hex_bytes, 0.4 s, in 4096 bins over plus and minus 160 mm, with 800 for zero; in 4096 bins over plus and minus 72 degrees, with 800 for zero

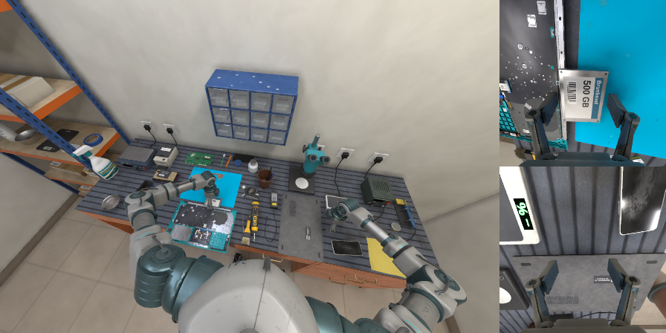R 424 912 291, -4 100 2, -18 1 -98, 82. L -227 959 435, -3 99 -15, 17 15 97, 82. Base. Camera 1734, 0 81 59, 100 0 0

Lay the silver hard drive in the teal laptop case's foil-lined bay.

8008008008008008002518028017DC800800800540800800800
